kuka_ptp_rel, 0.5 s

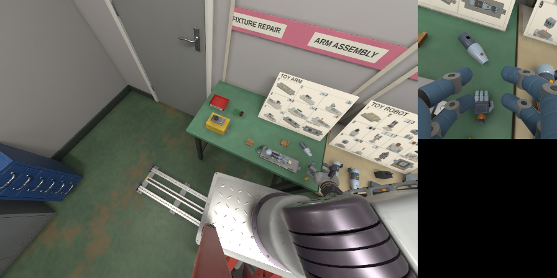R joints 62 80 124 -44 -71 53, 459 -300 832, 80 -12 -58, 2 -97 23, 32, tips 18 -24 147, 18 24 147, -18 24 146, -18 -24 146. Torso joints 623. Base. Camera 102 208 1573, 42 13 -90, 29 -96 0

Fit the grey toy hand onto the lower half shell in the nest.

PTP_REL {A1 0.14, A2 1.93, A3 -2.06, A4 -0.17, A5 0.22, A6 0.25}
GRIP(32.5)
